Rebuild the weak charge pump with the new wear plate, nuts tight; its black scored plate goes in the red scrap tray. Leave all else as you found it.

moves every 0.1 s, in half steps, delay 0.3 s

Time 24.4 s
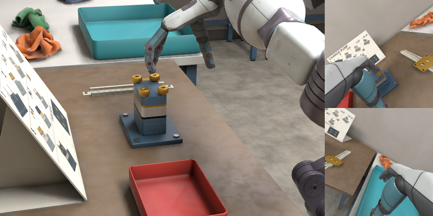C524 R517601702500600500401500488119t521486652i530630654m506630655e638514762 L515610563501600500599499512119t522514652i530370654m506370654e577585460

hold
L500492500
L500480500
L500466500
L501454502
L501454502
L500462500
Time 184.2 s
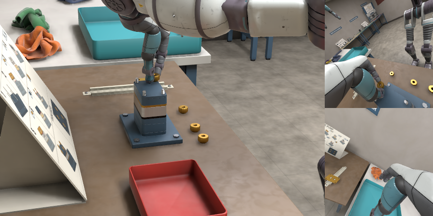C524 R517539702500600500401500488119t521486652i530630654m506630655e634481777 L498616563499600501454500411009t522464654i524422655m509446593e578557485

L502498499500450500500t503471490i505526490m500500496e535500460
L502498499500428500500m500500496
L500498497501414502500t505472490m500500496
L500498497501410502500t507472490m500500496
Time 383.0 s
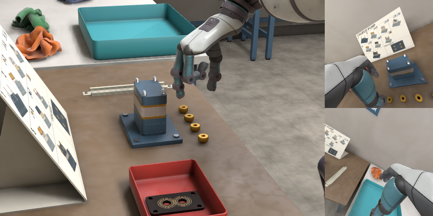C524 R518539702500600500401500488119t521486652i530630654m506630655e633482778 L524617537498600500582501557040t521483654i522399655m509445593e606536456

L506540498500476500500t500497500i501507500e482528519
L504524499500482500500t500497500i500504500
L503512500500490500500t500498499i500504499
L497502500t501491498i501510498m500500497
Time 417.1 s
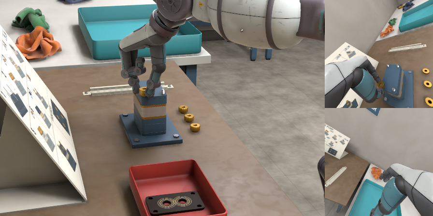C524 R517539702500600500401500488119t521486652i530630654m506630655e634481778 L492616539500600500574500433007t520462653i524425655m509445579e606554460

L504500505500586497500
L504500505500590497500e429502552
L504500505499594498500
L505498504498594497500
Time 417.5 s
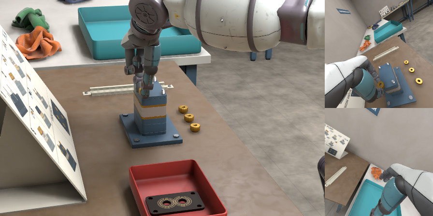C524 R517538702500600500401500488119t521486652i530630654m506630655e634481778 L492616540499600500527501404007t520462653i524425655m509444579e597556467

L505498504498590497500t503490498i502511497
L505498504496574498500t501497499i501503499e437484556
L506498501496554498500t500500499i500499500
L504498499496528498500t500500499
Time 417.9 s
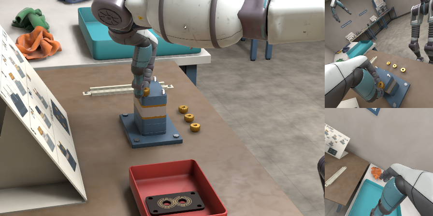C524 R517539702500600500401500488119t521486652i530630654m506630655e634481778 L492616540500600502470501405008t519463653i524425655m509444578e586556476

Li500499500
Lt500499500i499498500
Lt500502500i499496500
Lt501504500i499493499m500501505
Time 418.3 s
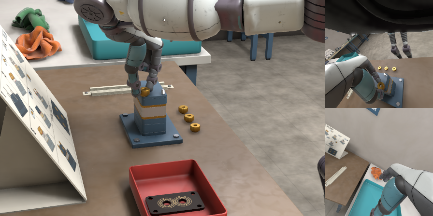C524 R517539702500600500401500488119t521486652i530630654m506630655e634481778 L493616541500600501441501419011t519466653i524423655m509444578e577554485

Lt502504500
Lt502502500i500497500m500501509
L499500498500494500500t501499500m500500506
L499502498500472500500t501498500m500499505
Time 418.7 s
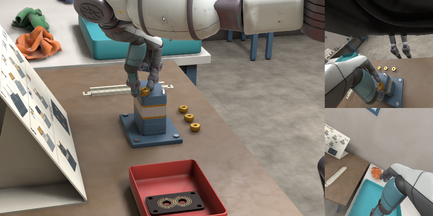C524 R517539702500600500401500488119t521486652i530630654m506630655e634482778 L493616541501600500441500419017t520469653i523417654m509445582e576554485

L499502498500444500500m500500503
L499500496500420500500m500500503e565508437
L499500493501404502500m500500503
L499500493502398503500
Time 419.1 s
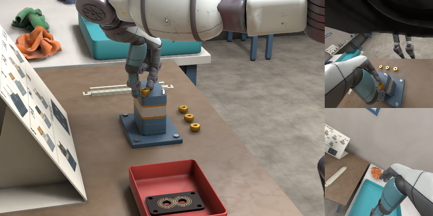C524 R517539702500600500401500488119t521486652i530630654m506630655e634482778 L493616541501600500452500412017t521468653i523416655m509445589e578554484

L499500496502400503500m500500502e584498432
L500498497502410503500
L500500497502418503500
L502500499502422503500
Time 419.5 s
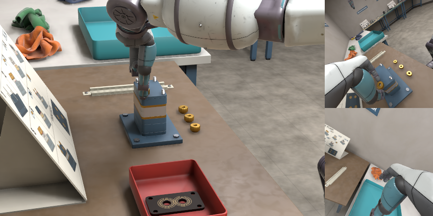C524 R517538701500600500401500488119t521486652i530630654m506630655e634482778 L492616540501600499517499401016t521468653i523416655m509445592e592556471

L502500499501424504500e548518480
L502500499501424504500e544554498
L503500500500420503500e540590519
L503502498500414503500e529596534
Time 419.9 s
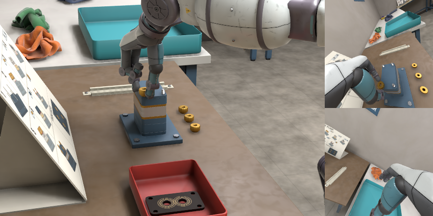C524 R517539702500600499401500488119t521486652i530630654m506630655e634482778 L492616539502600500568499427016t521468653i523416655m509446593e604554462

L503500498498408501500
L502500499497404502500
L503500500497400502500t500499500i500503500
L504500502497398502500t500496500i500505500
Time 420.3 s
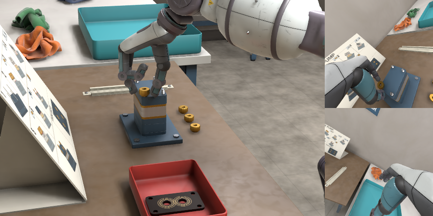C524 R517538702500600500401500488119t521486652i530630654m506630655e634482778 L493616538501600501597499477016t521468653i523416655m509446593e611568464

L504500502496400501500i500506500
L502500503496414501500t500497500i501506500
L502500503496436498500t500502500i501506500e454526558
L501500502496466498500i501506500
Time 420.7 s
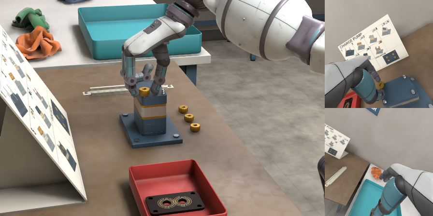C524 R517538702500600500401500488119t521486652i530630654m506630655e634482778 L494616538499600502589499545012t521466653i523420655m509446593e608580474

L500500500496494498500t501497500i501504499m500500499
L501502502497520500500t501489498i501510496m500500497
L500500500497540500500t501484496i502515494m500501496
L497500500500562500500t501484496i502516494m500500496
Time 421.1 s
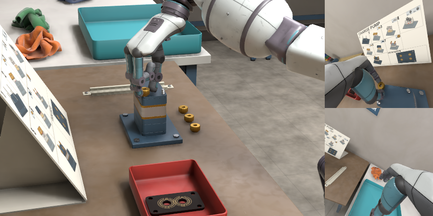C524 R517539702500600500401500488119t521486652i530630654m506630655e633482778 L494616538499600501567500574011t521466653i524425656m509446593e600586485

L497500500500580500500i503517494m500500496e544458433
L497498500503588500500m500500496
L498498501503588500500i503516495m500500496
L497498502503588500500m500500496
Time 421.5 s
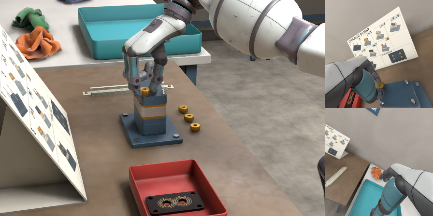C524 R517538702500600500401500488119t521486652i530630654m506630655e634482778 L493616538500600499587500549007t521464653i524426655m509446588e603583480

L498498504503588500500
L500498503504584499500m500500496e508452468
L500498503504582499500e493448475
L500500503504580499500
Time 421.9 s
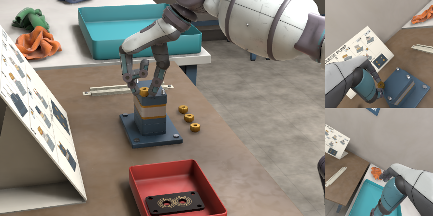C524 R517538702500600500401500488119t521486652i530630654m506630655e634482778 L493616539500600498598499481007t521463653i524425655m509446583e611572466

L500500503504580499500m500499498
L501500504503582498500
L501500504502584499500
L501500504502584499500
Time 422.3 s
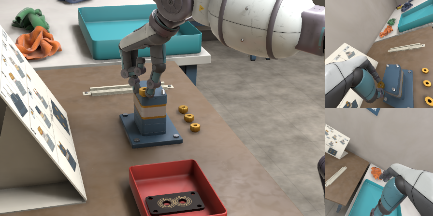C524 R517539702500600500401500488119t521486652i530630654m506630655e634482778 L492616539500600499572500431007t521463653i524425655m509445580e608564464

L504500505500586497500
L504500505499588496500
L504500505498588497500t502488497i502515495
L505498504499576498500t502494499i501507498e432482550
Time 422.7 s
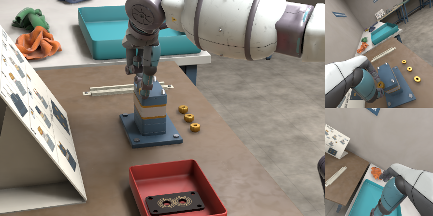C524 R517539702500600500401500488119t521486652i530630654m506630655e633481778 L492616540499600501520501402008t520463653i524424655m509445579e597565471

L504498502499560498500t500499500i500499500
L503498500498538497500t500499500
Lt499500500i500499500
Lt499500499i500499500
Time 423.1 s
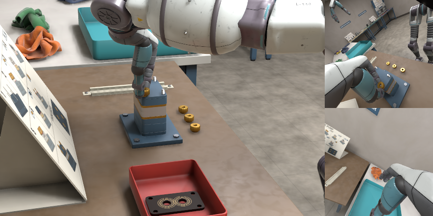C524 R517539702500600500401500488119t521486652i530630654m506630655e633481778 L492616541499600501471501404009t521464653i524425655m509445579e587563479

Lt500501499i500498500
Lt500504499i500495499m500500502
Li499494500
Lt501503500i499496500m500500507
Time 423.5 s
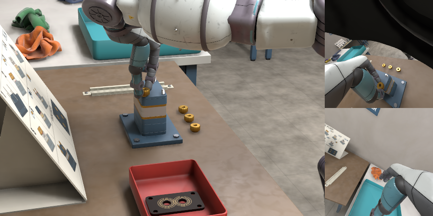C524 R517538702500600500401500488119t521486652i530630654m506630655e634482778 L493616540501600500460501408012t520466653i524422655m509445579e582561483

Li499497500m500500507
L500494500t501500501m500500507
L500486500t500499501m499499504
L500476500m500500503
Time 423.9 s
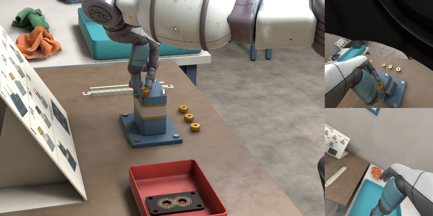C524 R517538702500600500401500488119t521486652i530630654m506630655e634482778 L493616541501600500460500408018t521470652i523417655m509445584e582561483

L503470500500496500500m500500503
L508466507500482500500
L517470512500470500500m500500502
L528488519500464500500e545504460
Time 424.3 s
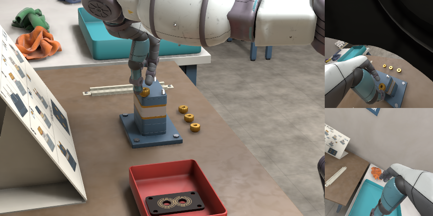C524 R517538702500600500401500488119t521486652i530630654m506630655e634482778 L493613541501600500461500408019t521469653i523415655m509445589e582561483

L534504527501462502500m500501502
L539512531501462502500
L539508531503462500500
L539504531503462500500
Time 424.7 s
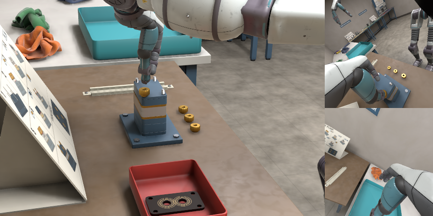C524 R517538702500600500401500488119t521486652i530630654m506630655e634482778 L498608545500600499484499401018t521469653i523415655m509445592e590561475

L540504532501462502500
L540502532501464502500
L540504532503464500500
L537510532503462500500
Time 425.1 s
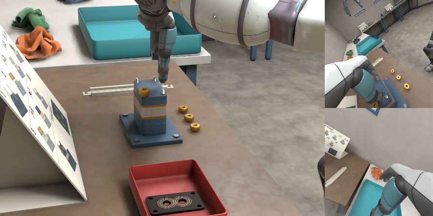C524 R517539702500600500401500488119t521486652i530630654m506630655e634482778 L506610551500600499511499401018t521469653i523415655m509446593e600563468

L536520530500462500500e538502478
L531526527500464500500
L527532522501464502500
L522542518501464502500
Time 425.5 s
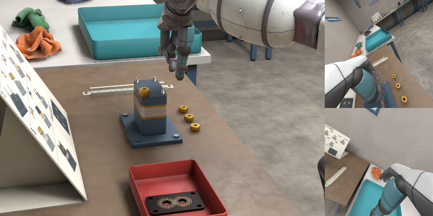C524 R517539702500600500401500488119t521486652i530630654m506630655e634482778 L514612557501600500537499407018t521469653i523415655m509446593e608564464

L517546512501462502500
L512548509501462502500
L511548507501464502500
L509550508500464500500
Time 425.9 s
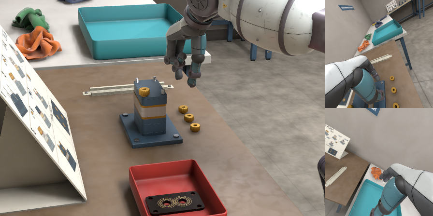C524 R517538702500600500401500488119t521486652i530630654m506630655e634482778 L518619561501600500560500420018t521469653i523415655m509446593e615567462

L508546507498464501500
L506538505500462503500
L504530502500462503500
L504522502498464501500e511530514
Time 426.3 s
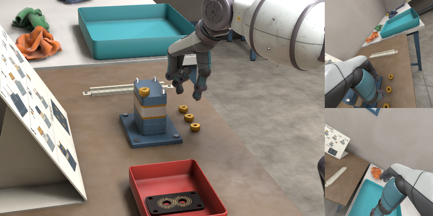C524 R517538702500600500401500488119t521486652i530630654m506630655e634482778 L520628563501600501577500436018t521469653i523415655m509446593e618572463

L501514502498470501500
L501508502498482501500
hold
L500502500500498500500
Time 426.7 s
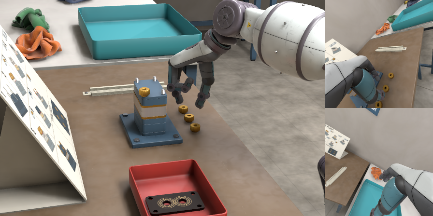C524 R517538702500600500401500488119t521486652i530630654m506630655e634482778 L521633563500600501591500458018t521469653i523415655m509446593e622579466

hold
hold
hold
L498510501497500500500
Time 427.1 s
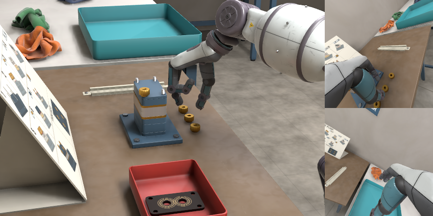C524 R517538702500600500401500488119t521486652i530630654m506630655e634482778 L521634564500600501593501463018t521469653i523415655m509446593e623581467

L498520501
L500532503
L500536503t500497500i500501500
L500536503t500494500i500504500
L498530501
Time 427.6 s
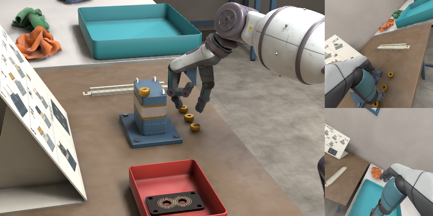C524 R517539702500600500401500488119t521486652i530630654m506630655e634482778 L521638564500600500593500464018t521469653i523415655m509446593e623583468

L498520501t500495500i501505500
L498512501t500500499i501505500
L500506500t500501500i501505500
Lt500497499i500502499
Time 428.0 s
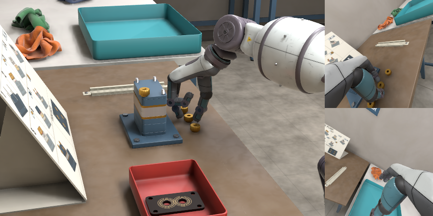C524 R517538702500600500401500488119t521486652i530630654m506630655e634482778 L521644564500600500593500463010t521463654i523419655m509446593e623586470

Lt501489498i501507498m500500497
Lt502483496i502513496m500501496
Lt502482495i502514496m500501496
Li502515496m500500496
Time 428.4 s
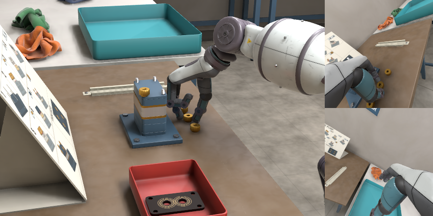C524 R517539702500600500401500488119t521486652i530630654m506630655e634482778 L520644564500600500593500464009t521463653i523421654m509446592e624586470

Lm500500496
Lm500500496
L500504500499496498500
L500498500499484498500m500500496
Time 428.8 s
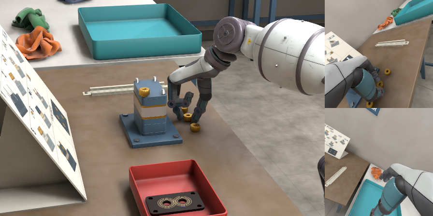C524 R517539702500600500401500488119t521486652i530630654m506630655e634482778 L520644564500600500593500463006t521461653i523422654m509446587e624586470

L500490500500470500500
L500476500500464500500m500500496
L500462500500462500500e492516519
L500450500500462500500t502486496i503516495m500499498e482512519
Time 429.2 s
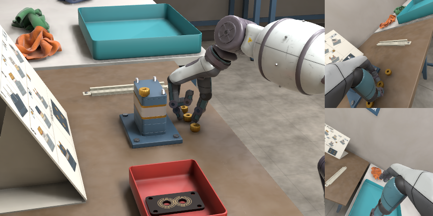C524 R517539702500600500401500488119t521486652i530630654m506630655e634482778 L521644564500600500596500474006t521460653i523421655m509446582e624588472

L501436502498462501500e477512523
L501426502497462500500m500498499e470512526
L498414501497462500500e459506529
L494410502499462498500e447504533
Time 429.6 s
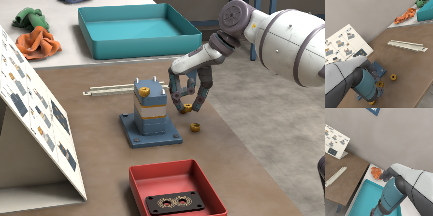C524 R517539702500600500401500488119t521486652i530630654m506630655e634482778 L521634564500600501600500500006t522460653i524421655m509445579e622591475

L484412499499462498500e439502539
L461432495499462498500e431502548
L437454493499460498500e429502555
L427478491499460498500e431504558
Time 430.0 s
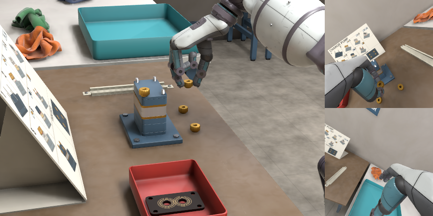C524 R517538702500600500401500488119t521486652i530630654m506630655e634482778 L519617564500600501596500527007t522460653i524422655m509444579e613593482

L433490491497462500500
L445500494497462500500
L456500496498462501500
L472504496498464501500
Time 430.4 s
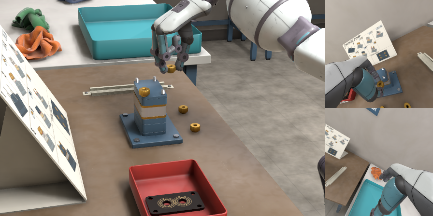C524 R517539702500600500401500488119t521486652i530630654m506630655e633481778 L506611562501600501585499552007t522460653i524422655m509444579e600593493

L486506498498468501500
L494504499498478501500
L498502501497490500500
L500502500497496500500t501488497i501513496
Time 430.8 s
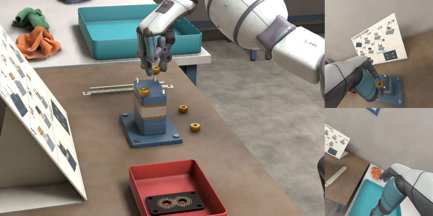C524 R517539702500600500401500488119t521486652i530630654m506630655e634482778 L500612562500600501570499572007t522460653i524422655m509444579e594596502

Lt501493499i501508498
Lt501494499i501506498
hold
hold
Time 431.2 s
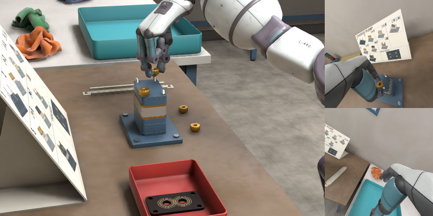C524 R517538702500600500401500488119t521486652i530630654m506630655e634482778 L500612562500600500566500575008t522461653i523422655m509444579e593596504

L502504499
L502508499
L502512499
L502512499
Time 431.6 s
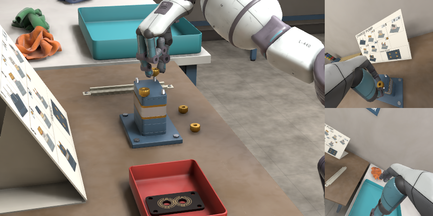C524 R517538702500600500401500488119t521486652i530630654m506630655e634482778 L500612562500600500566500575008t522462653i524421654m509444579e593596504

L502514499e504500495
L499516498500502500500t501491497i501508498
L496510498500518500500t500493498i500506499
L498504497500540500500t501491498i501507499
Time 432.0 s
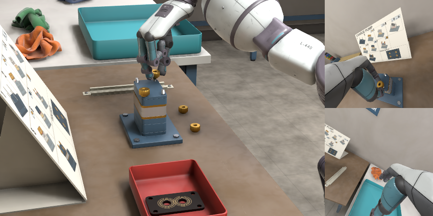C524 R517538702500600500401500488119t521486652i530630654m506630655e634482778 L500615562500600500566500575008t522462653i524421654m509444579e594597504

L498504497500564500500t502489497i501508498
L496504495502584499500t501487496i501510497e544462413
L495504496502594499500t501485496i501511497
L495502496503596500500t501484496i502513496
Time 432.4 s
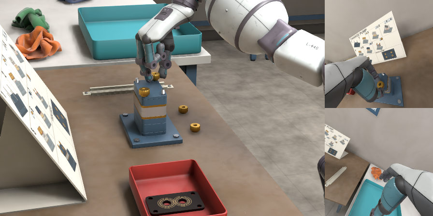C524 R517539702500600500401500488119t521486652i530630654m506630655e634482778 L500616562500600499583500556008t522462653i524423654m509444579e598594496

L496504498503596500500i502513496e534448423
L494502499504594499500
L494502499504592499500
L494502499504590499500
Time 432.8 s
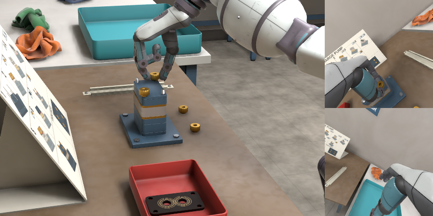C524 R517538702500600500401500488119t521486652i530630654m506630655e634482778 L499616561501600498600499501007t522461653i524423654m509444579e603587484

L496504501504586499500e485448474
L496504501504584499500
L496502501503584498500
L497504502502586499500
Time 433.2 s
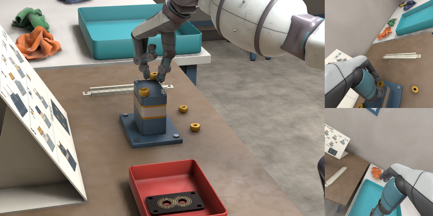C524 R517538702500600500401500488119t521486652i530630654m506630655e634482778 L498616562500600498576499435007t522461653i524423654m509444579e604574472

L497504502502588499500
L498504504500590497500
L498504504500594497500
L499502506500596497500
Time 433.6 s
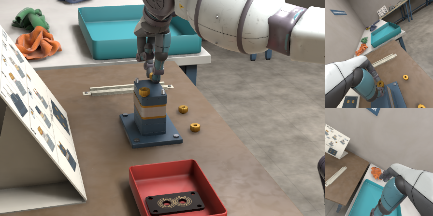C524 R517538702500600500401500488119t521486652i530630654m506630655e634482778 L498616562499600499533499406007t522461653i523422654m509444579e598570474

L499504506499590498500t500491498i501509498
L501504504498574497500t500499500i500502500e439476555
L501502504498552497500t500501500i500499500
L501502502499528498500
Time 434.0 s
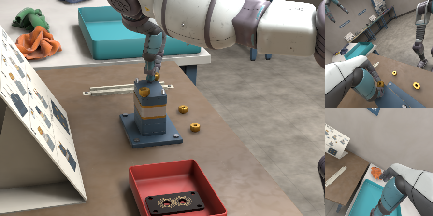C524 R517539702500600500401500488119t521486652i530630654m506630655e633481777 L498616563499600501462500408007t522461653i523422654m509444579e581567488

Lt500500499i500499500
Lt500501500i500499500
Lt500503500i499497500
hold
